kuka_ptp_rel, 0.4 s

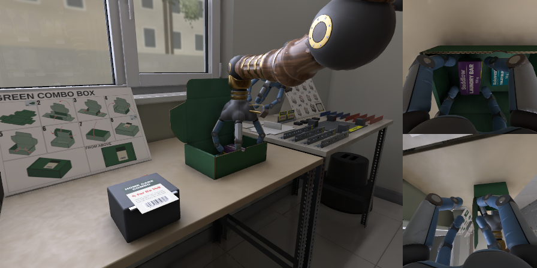R joints 62 64 -114 89 99 -43 -108, 661 -200 952, 12 61 -78, -60 67 43, 53, tips 0 -36 179, 37 0 179, 0 36 179, -36 0 179. L joints -25 12 0 79 0 -91 -21, 578 12 807, 0 0 -100, -70 72 0, 97, tips 0 59 179, 58 0 179, 0 -58 179, -58 0 179. Torso joints 579. Base. Camera 57 583 1067, 76 -59 -26, -62 -79 -1

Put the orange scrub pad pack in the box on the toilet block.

R: PTP_REL {A1 0.01, A2 0.03, A3 -0.03, A4 0.09, A5 -0.06, A6 0.04, A7 0.10}
R: GRIP(52.9)
L: PTP_REL {A1 1.22, A2 -3.07, A3 0.31, A4 11.95, A5 -0.04, A6 -8.86, A7 -1.55}
L: GRIP(97.4)
